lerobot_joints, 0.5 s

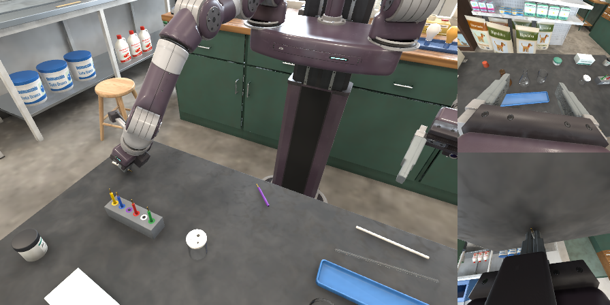R joints 8 94 -12 56 -45 50 -62, 577 -380 18, -4 -54 -84, 100 -5 -1, 5. L joints 25 10 60 84 -51 -41 -159, 560 294 249, 85 -17 -49, -22 -98 -4, 94. Torso joints 835. Camera 941 133 542, -68 -34 -65, -46 89 1
{"right_j1.pos": 7.7, "right_j2.pos": 94.3, "right_j3.pos": -12.0, "right_j4.pos": 55.6, "right_j5.pos": -45.5, "right_j6.pos": 49.6, "right_j7.pos": -62.2, "right_grip.pos": 5, "left_j1.pos": 24.9, "left_j2.pos": 9.7, "left_j3.pos": 60.0, "left_j4.pos": 83.9, "left_j5.pos": -51.4, "left_j6.pos": -41.0, "left_j7.pos": -158.9, "left_grip.pos": 100, "t1.pos": 835.2}

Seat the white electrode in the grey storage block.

{"right_j1.pos": 7.8, "right_j2.pos": 89.4, "right_j3.pos": -11.5, "right_j4.pos": 60.5, "right_j5.pos": -44.9, "right_j6.pos": 48.8, "right_j7.pos": -61.2, "right_grip.pos": 0, "left_j1.pos": 24.9, "left_j2.pos": 9.6, "left_j3.pos": 60.0, "left_j4.pos": 83.9, "left_j5.pos": -51.4, "left_j6.pos": -41.1, "left_j7.pos": -158.9, "left_grip.pos": 100, "t1.pos": 835.2}
